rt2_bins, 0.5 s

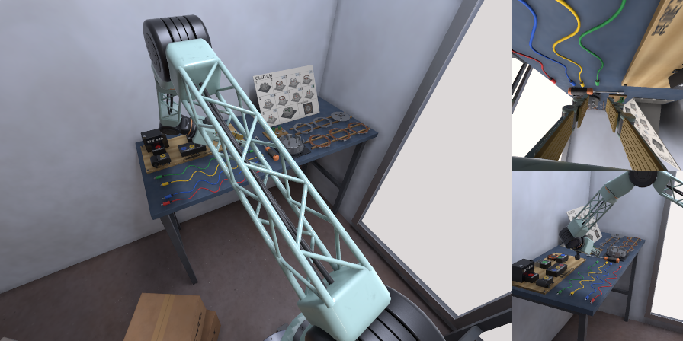R 913 -177 90, -9 -87 -49, 99 -12 4, 46. Base. Camera 54 173 744, 65 -33 -68, -45 -89 0

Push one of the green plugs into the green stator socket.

0 130 122 111 119 136 141 189 128 128 128
